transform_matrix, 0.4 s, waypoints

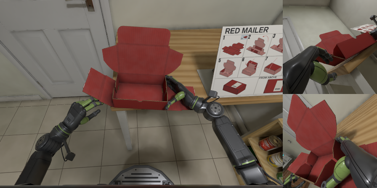R 455 -88 849, -2 100 -10, 100 2 3, 96, tips 15 -36 106, 21 130 106, 4 131 108, -13 131 104, -31 127 80. L 393 187 817, 67 -60 -43, -32 30 -90, 36, tips 15 -22 124, 24 -73 125, 6 -73 126, -10 -40 65, -21 -39 59. Base. Head 0 54. Camera 90 1 1332, 59 0 -81, 0 -100 0
right matrix: -0.033 0.999 -0.017 0.455 0.096 0.020 0.995 -0.088 0.995 0.032 -0.096 0.849; gripper: 0.096; thumb: 0.015 -0.036 0.106; index: 0.021 0.130 0.106; middle: 0.004 0.131 0.108; ring: -0.013 0.131 0.104; little: -0.031 0.127 0.080
left matrix: -0.669 -0.315 0.673 0.393 -0.743 0.295 -0.601 0.187 -0.010 -0.902 -0.432 0.817; gripper: 0.036; thumb: 0.015 -0.022 0.124; index: 0.024 -0.073 0.125; middle: 0.006 -0.073 0.126; ring: -0.010 -0.040 0.065; little: -0.021 -0.039 0.059
base: 0.000 0.000 0.000
head: 0.000 0.944

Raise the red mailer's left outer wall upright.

right matrix: -0.007 1.000 -0.027 0.453 0.060 0.028 0.998 -0.087 0.998 0.005 -0.061 0.838; thumb: 0.015 -0.033 0.109; index: 0.022 0.124 0.111; middle: 0.004 0.130 0.108; little: -0.034 0.128 0.077
left matrix: -0.861 -0.250 0.443 0.404 -0.509 0.445 -0.737 0.174 -0.013 -0.860 -0.511 0.835; gripper: 0.039; thumb: 0.015 -0.020 0.125; index: 0.023 -0.074 0.125; middle: 0.006 -0.075 0.126; ring: -0.010 -0.040 0.066
